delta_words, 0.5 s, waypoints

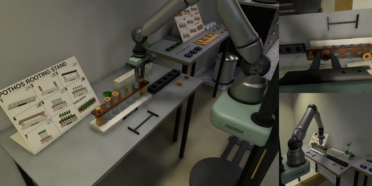R 3 563 965, 1 100 0, -61 0 -79, 31. Camera 1523, 0 57 82, 100 0 0

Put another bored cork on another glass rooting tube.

R left 83 down 8 near 55 tipaway 0 close 10
